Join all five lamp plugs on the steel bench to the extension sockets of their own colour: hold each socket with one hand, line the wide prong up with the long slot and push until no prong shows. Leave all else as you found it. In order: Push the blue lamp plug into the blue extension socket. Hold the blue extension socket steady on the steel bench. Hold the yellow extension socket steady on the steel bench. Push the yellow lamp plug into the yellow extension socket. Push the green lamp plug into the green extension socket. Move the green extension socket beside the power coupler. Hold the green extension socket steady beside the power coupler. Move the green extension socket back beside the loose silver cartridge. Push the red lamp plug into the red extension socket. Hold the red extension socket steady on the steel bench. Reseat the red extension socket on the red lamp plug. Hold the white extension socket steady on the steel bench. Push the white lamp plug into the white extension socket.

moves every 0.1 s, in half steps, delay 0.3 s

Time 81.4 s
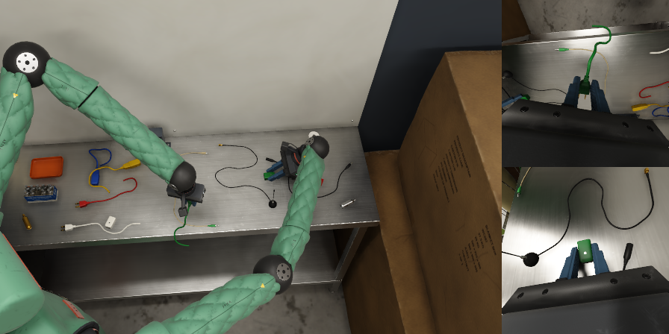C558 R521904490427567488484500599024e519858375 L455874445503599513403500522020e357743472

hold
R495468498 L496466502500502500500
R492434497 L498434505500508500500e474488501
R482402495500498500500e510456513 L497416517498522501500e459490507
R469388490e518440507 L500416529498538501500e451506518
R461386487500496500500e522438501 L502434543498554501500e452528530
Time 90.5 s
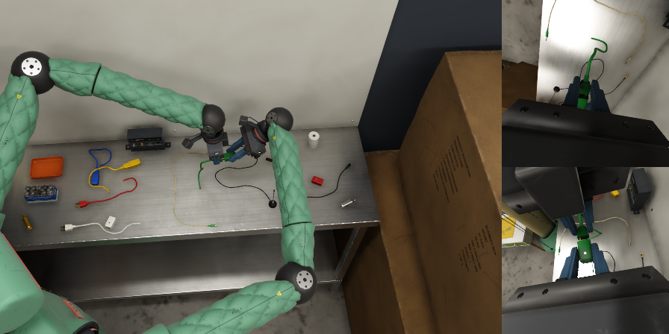C558 R486856479428567483478501598024e533841363 L476857477504600500480501598020e353763483

L519496504
hold
hold
hold
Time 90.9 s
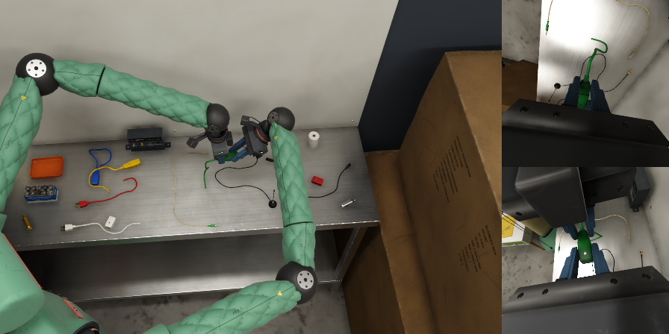C558 R488856480429568484479501598024e534840363 L480857478505600499481501598020e355763482

hold
hold
L507494501
L495496498501500497500
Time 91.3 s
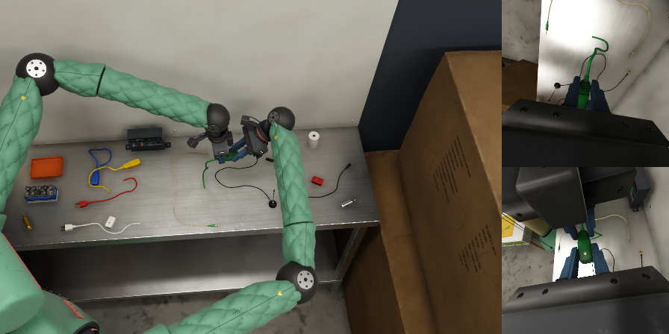C558 R488856480429568484479501598024e534840363 L480857478505600500481501598020e355763482

L481496496502500499500
L478496495500500500500
L482496495
L488496497
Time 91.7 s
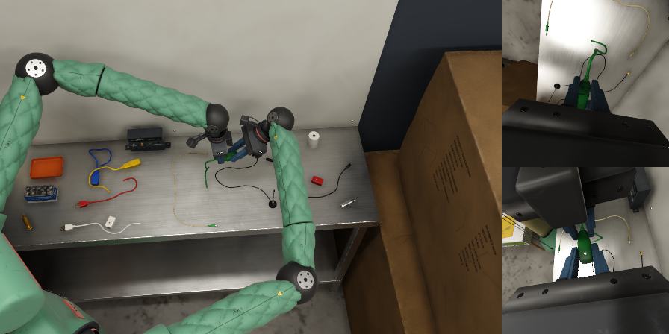C558 R487856479428568484478500598024e534840363 L479857478504600500481501598020e355763483

hold
hold
hold
hold
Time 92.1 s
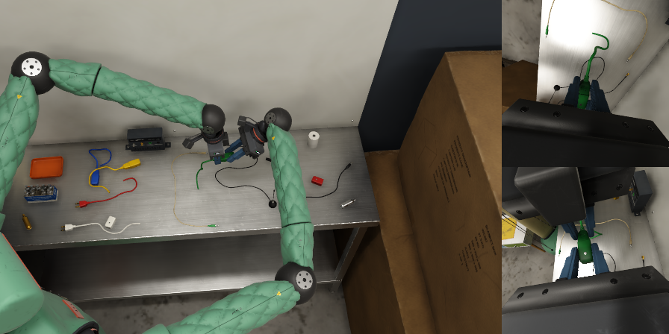C558 R485856479427566483478501597024e533842363 L476857477505600500480501598020e352763483

hold
hold
hold
hold
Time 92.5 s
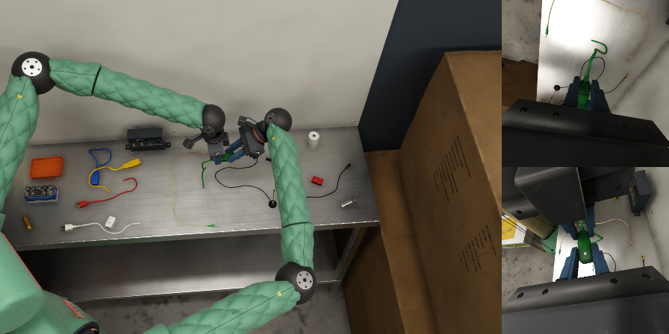C558 R485856479427566483478501597024e533842363 L476857477505600500480501598020e352763483

hold
hold
hold
hold
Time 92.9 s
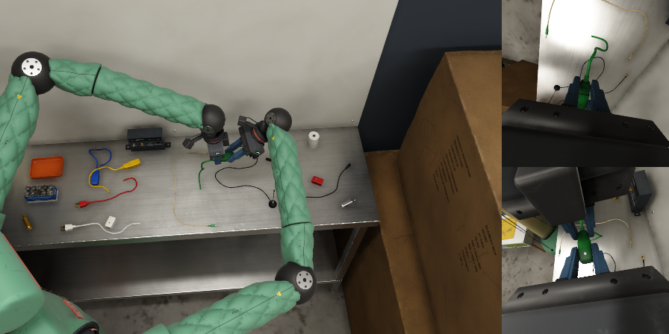C558 R485856479427566483478501597024e533842363 L476857477505600500480501598020e352763483

hold
hold
hold
hold
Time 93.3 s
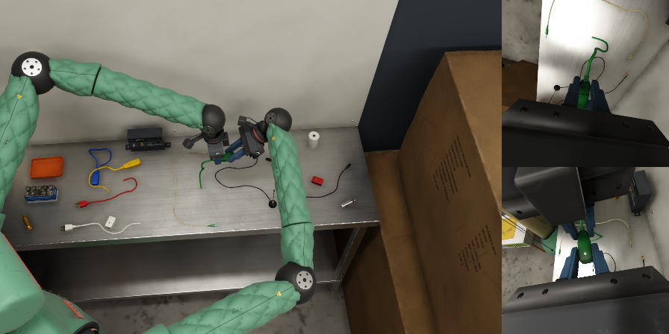C558 R485856479427566483477501597024e533842363 L476857477505600500480501598020e352763483

hold
hold
L497496499501500502526
L502496499
hold
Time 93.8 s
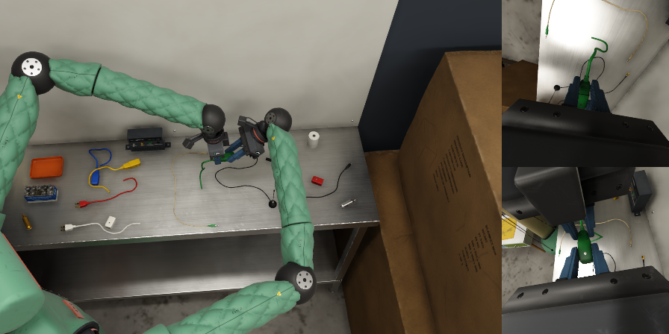C558 R485856479427566483477501597024e533842363 L476857477505600500480501598020e352763483

L497490499
L494462501e507498497
R497498499 L487434501e499484494
R510514498500504500500 L477424503e489482496
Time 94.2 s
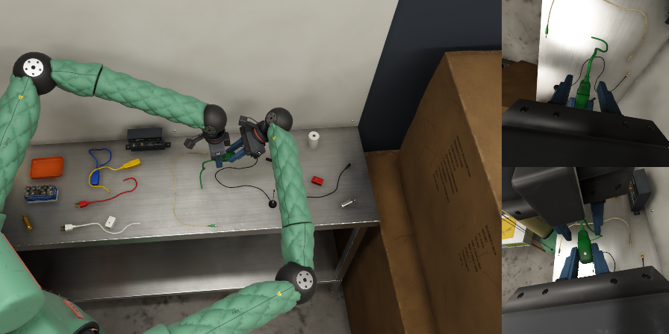C558 R486856479428567483478501597024e533841363 L477857477504600500480501598046e353763483

R528536499500508500500 L469432505499500503500e484486498
R543568509500510500500 L468462506e488498503
R554596522500512500500 L471488504
R562604527502510499500 L478502505
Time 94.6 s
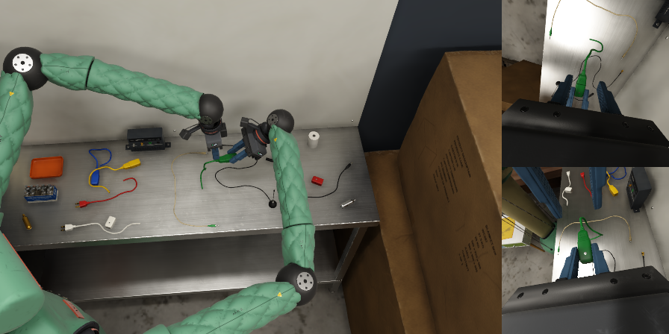C558 R488859479427567485480501598024e533842363 L474844478504600500480501598046e349757482

R569602526502508499500 L485504505
R566590521502506499500 L489500500501500502500
R562574516501504497500
R558562512
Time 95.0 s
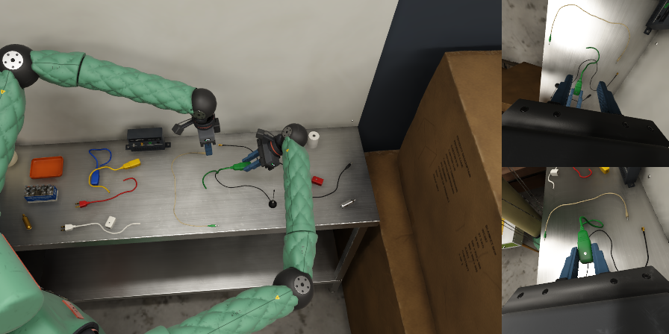C558 R501880484426566490487500599024e532848362 L469842479503600500480501598046e344755482

R550550508
R539540509
R531530506
R521520504
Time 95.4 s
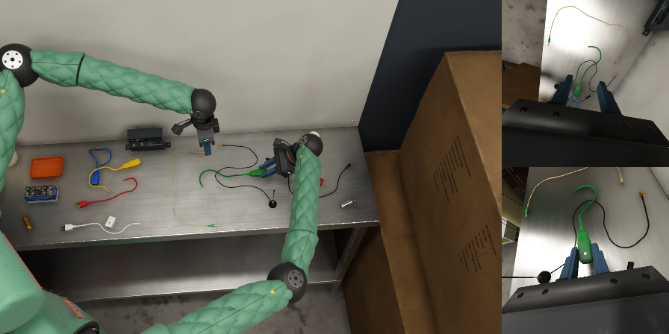C558 R517897488426566492490500599024e527852368 L469842479502600500480500598046e343755482

R513512501500500500515
R506502499
hold
hold
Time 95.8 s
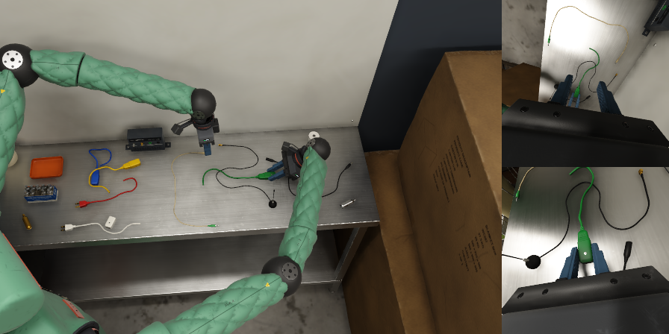C558 R523903489426566492489500599025e524852372 L469842479502600500480500598046e343755482

hold
hold
R496492500503500481500
R496488500504500461500
R499486498505500443500
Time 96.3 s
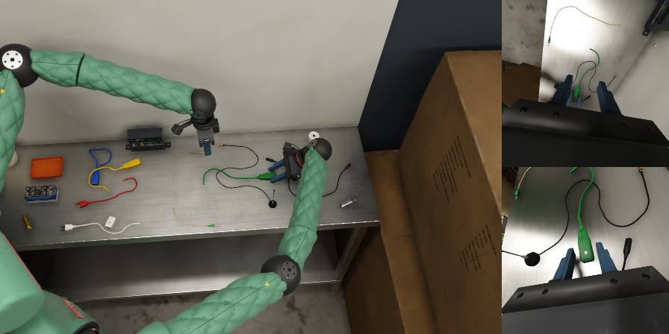C558 R523903489426566492489500599039e524851373 L469842479502600500480500598046e343755482

R497490499507500431500
R497494499507500427500
R500498500507500427500
R500500500508500429500
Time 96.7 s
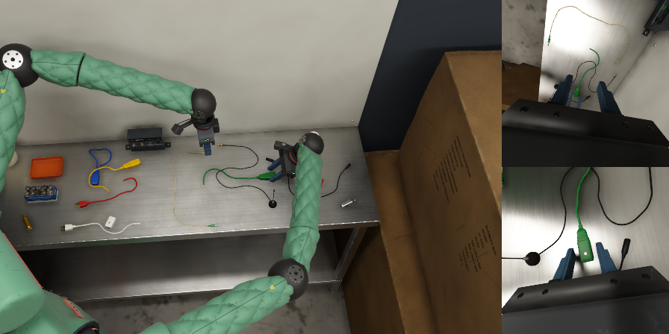C558 R523902489452587495489500599039e532843365 L469842479502600500480500598046e343755482

R498498501507500433500
R497500499506500440500 L497498499
R497500499506500449500
R497502499504500459500
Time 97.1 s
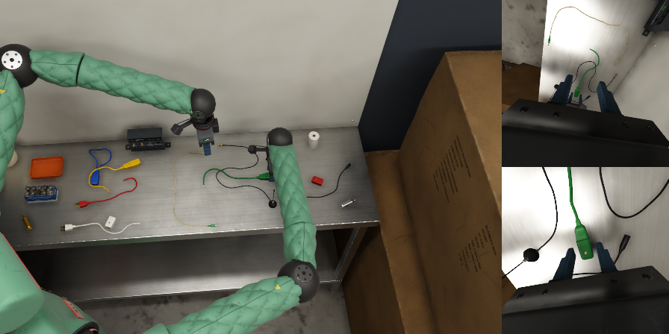C558 R523903489504600500490500599039e535834363 L468842479502600500480500598046e343755482

R497502499501500469500
R497502499501500478500
R497502499501500487461
hold
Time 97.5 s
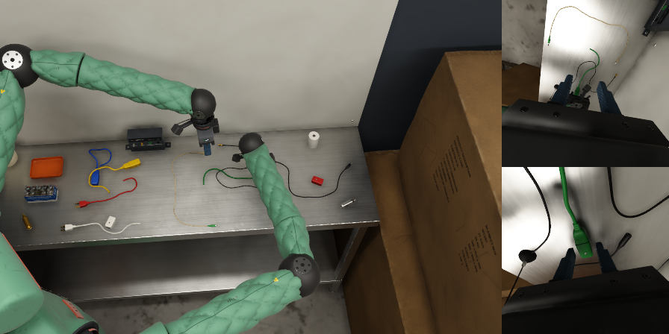C558 R524903490536593504490500599039e534831365 L468842479502600500481500598046e344755482

hold
hold
hold
hold
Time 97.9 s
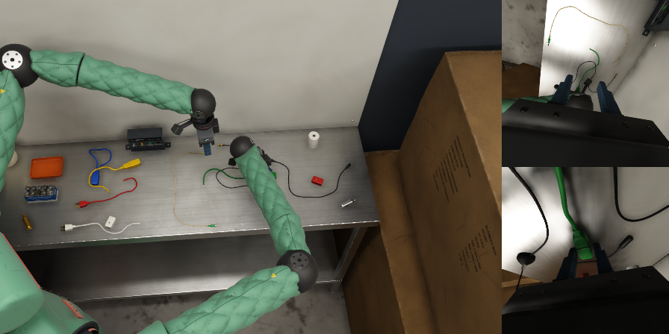C558 R524904490547588504490500599025e533830367 L468842479502600500481500598046e344755482

R498462501 L490498498
R500424504 L483498497
R505394506500496500500 L472498495
R511380504500494500500 L461500496e484510507
R518376501499492503500 L451504493498500501500e477510508
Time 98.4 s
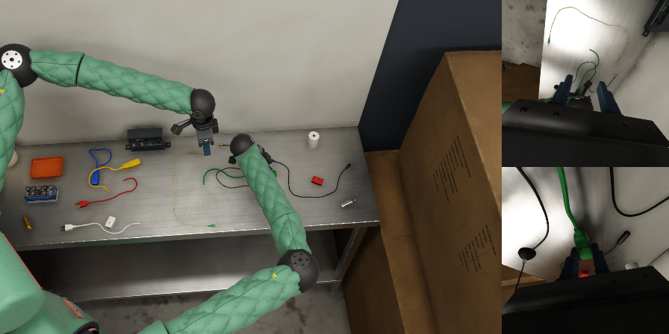C558 R524899490547588505490500599024e533829367 L468842479502600500480500598046e343755482

R526376495497486503500 L441506491e467512510
R537380490498480505500 L428510491499498503500e455512511
R548386485498476505500 L416512487e446512511
R560396478496468506500 L399518484500500504500e432514510
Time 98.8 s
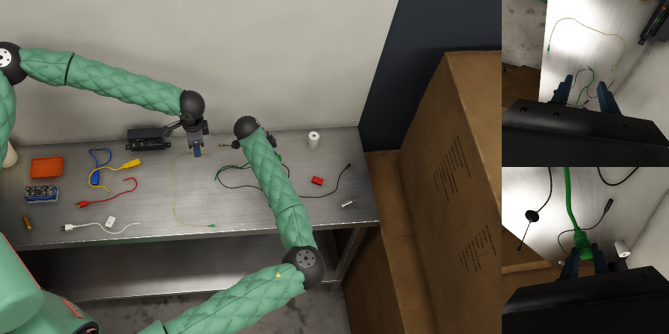C558 R527874491545589507484501599024e536818365 L459843478502600499481501598046e336754483

R568408470496462506500 L388520480498500505500e425516509
R578422463498458505500 L381524479498498505500e416518507
R581440462498456505500 L379524479498498505500e414520503
R589452458500454504500 L375528479499498507500e402552511
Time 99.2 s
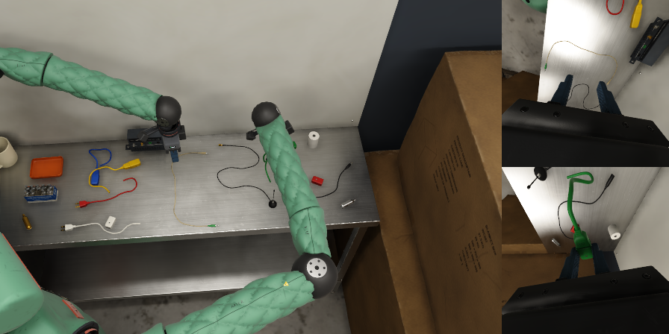C558 R542848486538591515459502591024e543804352 L436848474499600499480501598046e315754484

R584468458502454504500 L379528479499498507500e403566513
R586482457503452503500 L377532480499498507500e406552500
R588492456503452501500 L379532479499498507500e408538491
R593502452504450500500 L378534478499500507500e403552489
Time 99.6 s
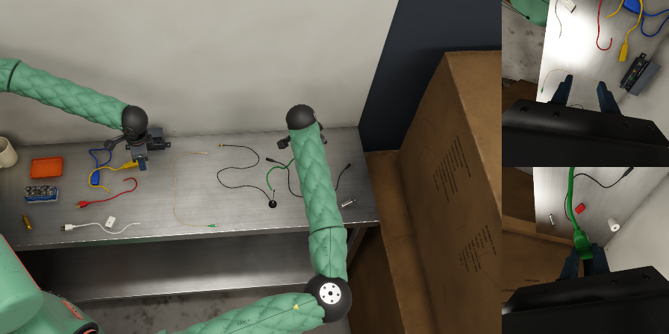C558 R558838478529592525434501575024e548802340 L412853470496600499478500598046e297759485

R588510452506452499500 L381536479498500505500e398572486
R594526451507452497500 L379542479499498507500e400576481
R592538455509452496500 L384544481499498507500
R589554458509458496500 L398548482498498505500e415574472
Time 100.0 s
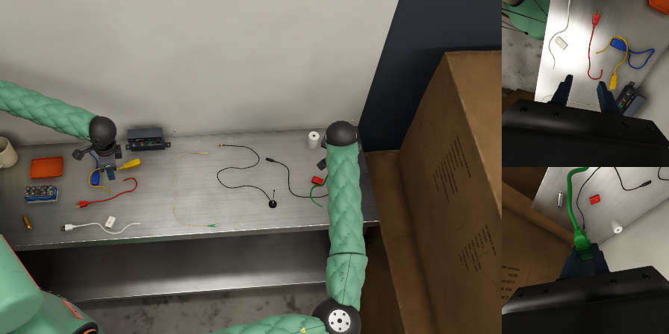C558 R578838469516592536411498545024e552804326 L386861466492600498478500598046e273769482

R575566467507468497500 L419546486498498505500e435564476
R554560478505480496500 L448538492e468538488
R528544490503490497500 L476524495
R512522497 L490512498
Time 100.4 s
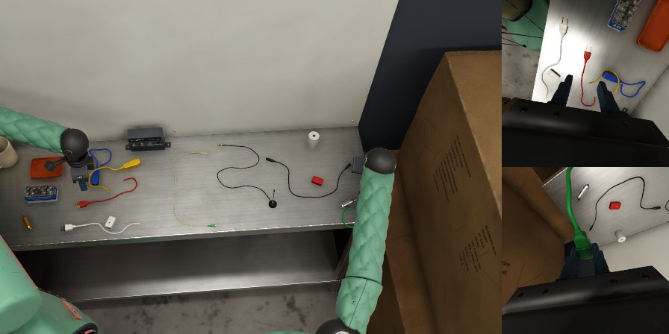C558 R598848460505589545401499513024e554812316 L363872461488599496476501597046e249785475

hold
hold
hold
hold
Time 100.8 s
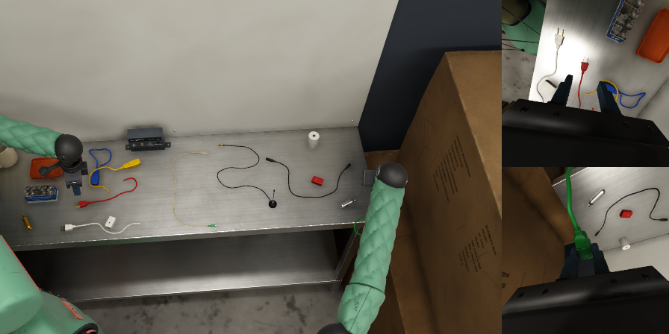C558 R605857458503588547400500506024e554817314 L358877461487599496476501597046e243791472

hold
L500498500
hold
hold
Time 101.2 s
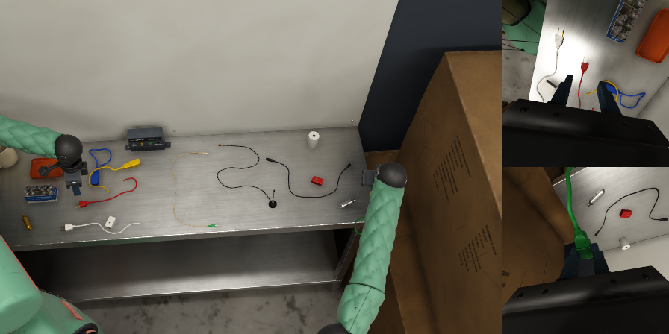C558 R604857458503588547400500506024e554817314 L358876460487599496476501597046e243791472

hold
hold
hold
hold
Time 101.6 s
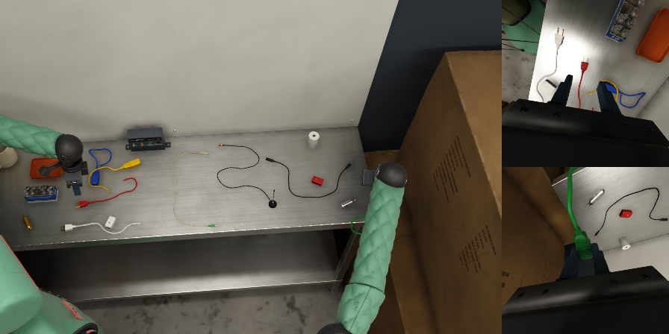C558 R604857458503588547400500506024e554817314 L358877461487599496476501597046e243791472

hold
hold
hold
hold
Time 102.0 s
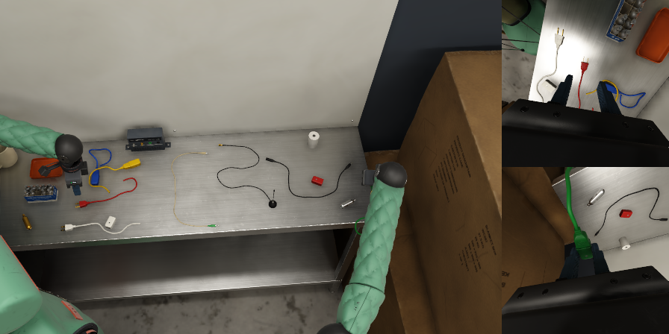C558 R604857458503588547400500506024e554817314 L358876461487599496476501597046e243791472

hold
hold
hold
hold
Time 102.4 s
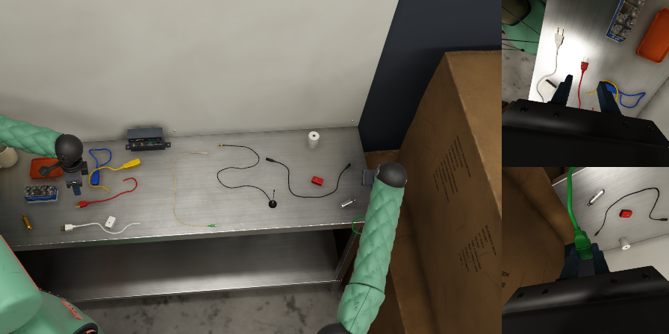C558 R604857458503588547400500506024e554817314 L358876461487599496476501597046e243791472

hold
hold
hold
hold
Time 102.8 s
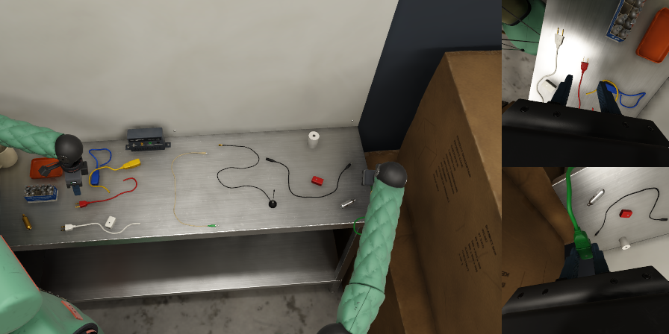C558 R604857458503588547400500506024e554817314 L358876461487599496476501597046e243791472

R500526500
R504562505
R508590518
R511604530500502500500
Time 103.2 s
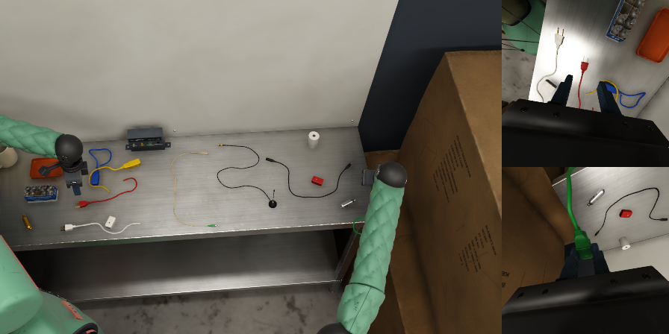C558 R605858458503588547400500506024e554817314 L358876461487599496476501597046e243791472

R506604543500504500500
R501594552
R498576554499504498500
R498562554
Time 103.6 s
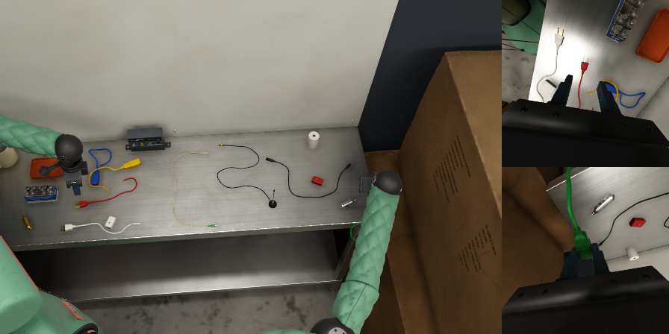C558 R607882465503588547400499507024e552827323 L358877461487599496476501597046e243791472

R498548549
R499538542502502499500
R498530536
R498524529
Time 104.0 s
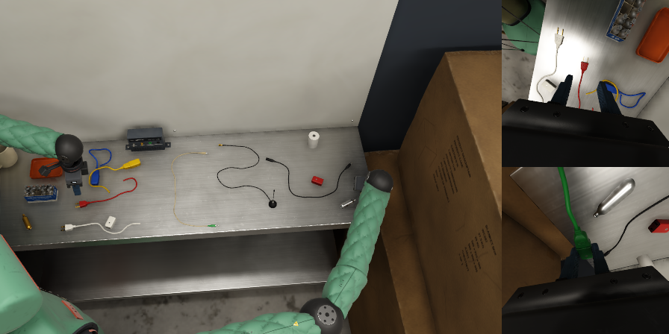C558 R607897477504589546400500509024e546834338 L358877461487599496476501597046e243791472

R500514520
R500506511500502500515
R497500503
hold
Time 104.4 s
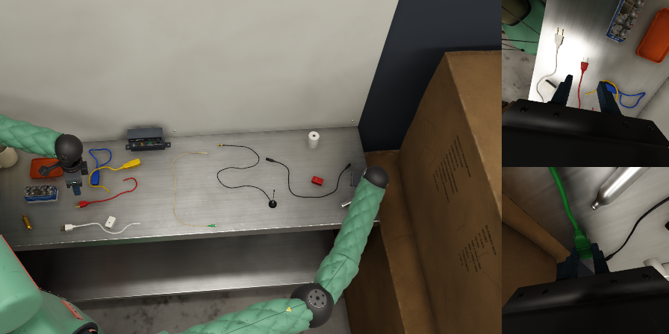C558 R607903483504588546400499510024e543836347 L358877461487599496476501597046e243791472

R500496496
hold
hold
hold
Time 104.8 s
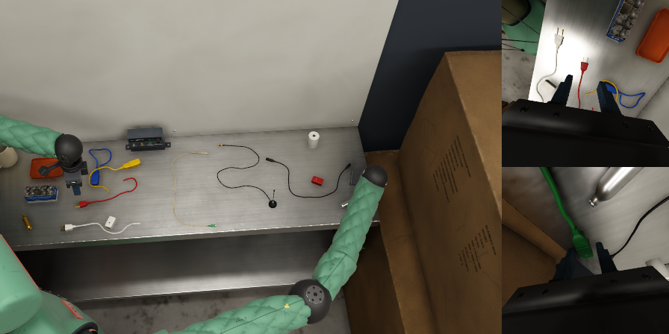C558 R607904485504588546401499510039e542837349 L358877461487599496476501597046e243791472

hold
R500494496
hold
R500496496
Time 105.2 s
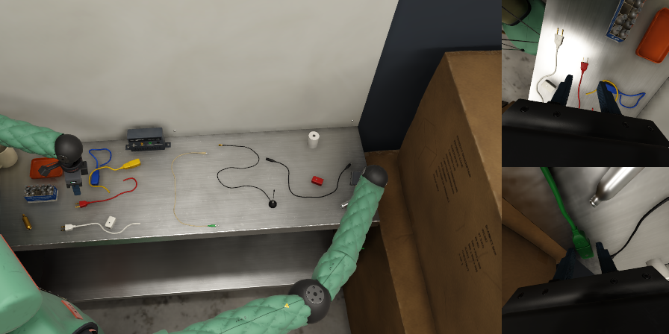C558 R607904485504589546401499510039e541837349 L358877461487599496476501597046e243791472

hold
hold
hold
R490464498498496495500 L499500498
R481432497492492488507 L499502498
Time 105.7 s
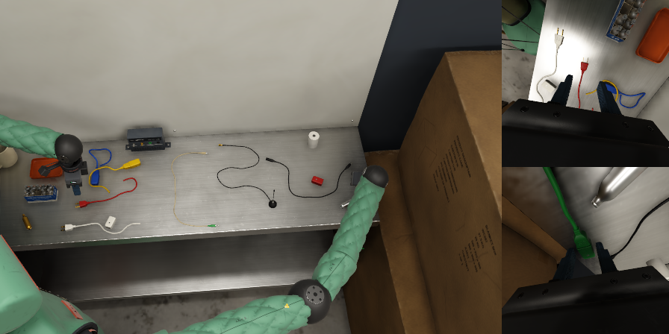C558 R608904484504588546401499510039e541837349 L358877461487599496476501597046e243791472

R462420497483480472500 L498508496
R443430499471468458500e501440522 L498516496
R435448502462462454500 L498518496
R434464505457460453500 L499520498
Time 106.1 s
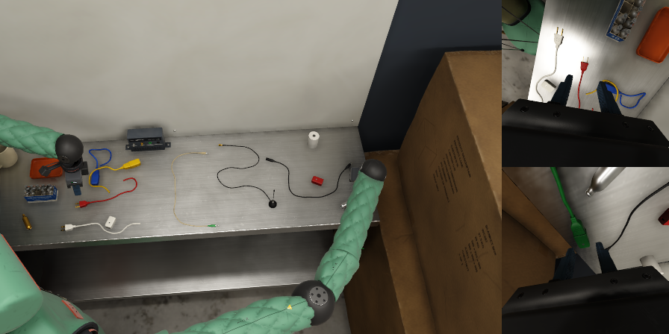C558 R605896484509590543400507505045e543833347 L358877461487599496476501597046e243791472

R437482502455462459500 L499520498
R437484502450462461500 L501520497501500502500
R438492499447462465500 L500518496
R436496500444462468500 L500518496
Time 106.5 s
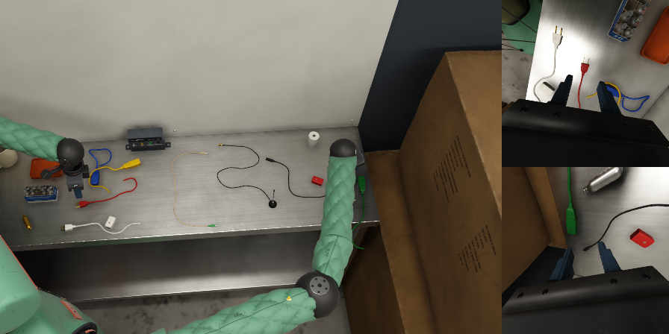C558 R590886485534592520414539467046e544818350 L358883461487599496476501597046e244793474

R436502500439464472500 L500520496502500499500
R437506502438468475500 L500520496
R445514500444472481500 L498518496
R450516500448476486500 L500518496
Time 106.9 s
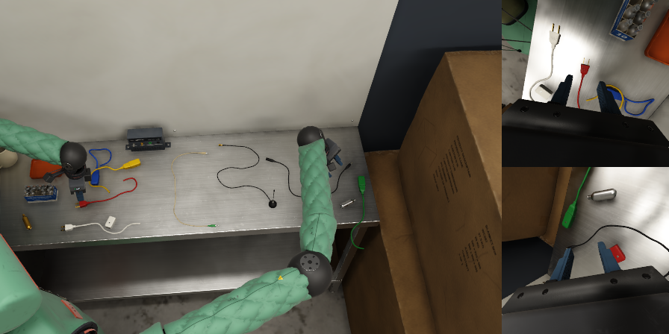C558 R578885485552585498436538433046e540812359 L358887460486599496476500597046e246794475

R460520498454482490500 L502516495
R470524496464488494500 L502512495e515518509
R481522496479492496500 L501508497e507522506
R490518498490496498500 L500506496e507518506
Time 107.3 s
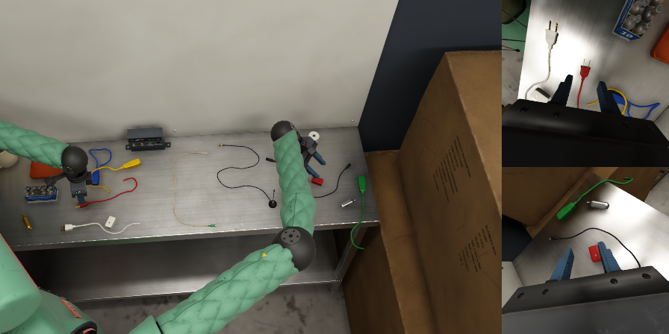C558 R565889486567571476457509410046e528810378 L358892460486599496476500597046e247796476

Le507510506
R500502496
hold
hold
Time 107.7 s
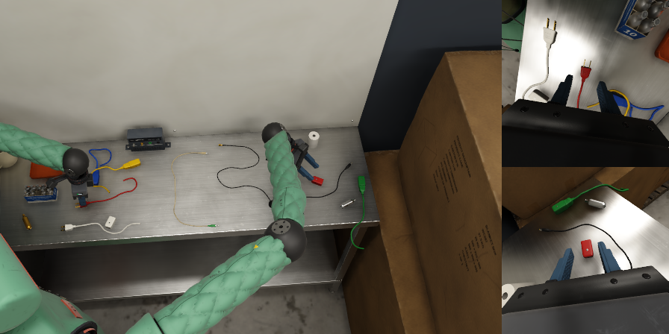C558 R563893486569566471461500408046e525812381 L358894460486599497476500597046e247799476

hold
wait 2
R501498497 L502498495
hold
hold
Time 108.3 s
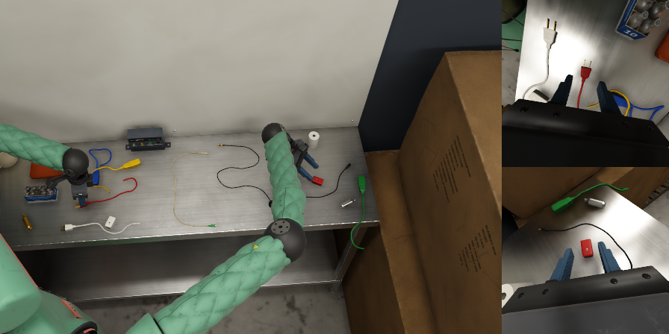C558 R563894486569566471461500408046e525813382 L358894460486599497476500597046e247800476

R500498496
hold
R506508493500500500491 L499508498500502500491
R513526490498502501500 L498528496500504500500
R518536487 L498540496
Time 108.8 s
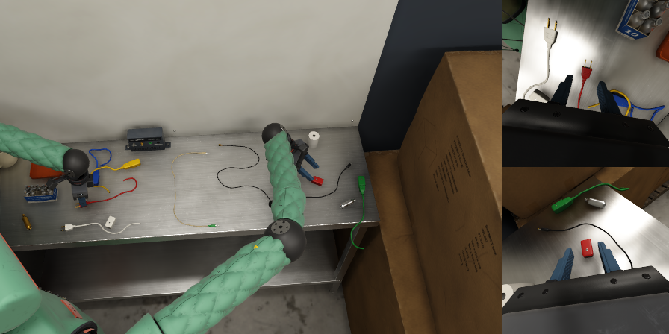C558 R563894486569566471461500408046e525813382 L358894460486599497476500597046e247800476

R517534490501502502500 L497538497500502500500
R512524492 L497528499
R508516492 L498518496
R506508493 L498510496
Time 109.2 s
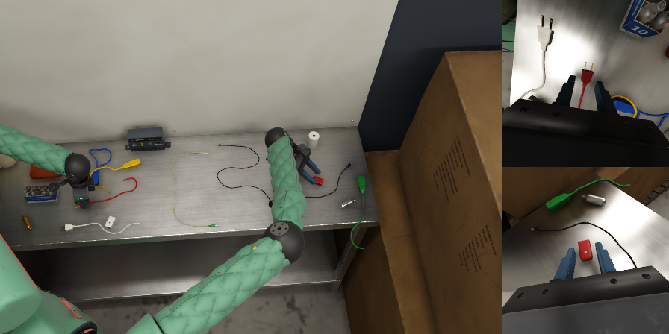C558 R566901485568567469460499409037e524817382 L358902460486599497478500598037e248803477

hold
hold
R499496498500500500463 L501496497500500500463
hold
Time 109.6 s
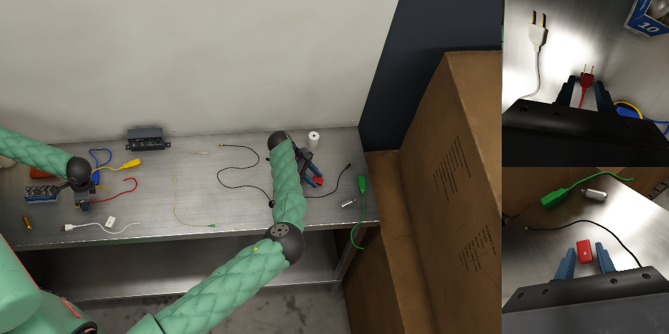C558 R567904484568567469459499409037e524819382 L357905460486599497478500598037e249804477

hold
hold
hold
hold
R498470495 L505462498
